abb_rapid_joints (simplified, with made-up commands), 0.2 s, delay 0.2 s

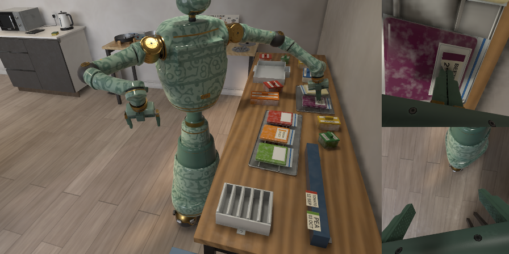R joints 51 83 -53 115 144 -124 100, 294 -397 1094, -31 14 -94, 42 91 0, 110. L joints 15 78 -40 60 103 -56 -55, 327 710 909, 17 15 -97, 71 66 23, 0. Torso joints 448. Base. Camera 1246 -640 1702, -75 37 -55, 47 88 -6
T_ROB_R: MoveAbsJ [51.3,82.8,-52.6,114.8,144.1,-124.1,100.0], v10, fine, tool0;
T_ROB_R: g_MoveTo 110.0;
T_ROB_L: MoveAbsJ [15.0,78.1,-39.9,59.9,103.4,-56.0,-54.8], v10, fine, tool0;
T_ROB_L: g_MoveTo 0.0;
Set_torso [447.8];
Set_base [0.0,0.0,0.0];

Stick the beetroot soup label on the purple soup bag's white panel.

T_ROB_R: MoveAbsJ [51.4,82.7,-52.6,114.8,144.1,-124.2,100.2], v10, fine, tool0;
T_ROB_L: MoveAbsJ [15.1,77.4,-39.7,59.0,103.3,-55.6,-55.6], v20, fine, tool0;
Set_base [-0.1,0.0,0.0];
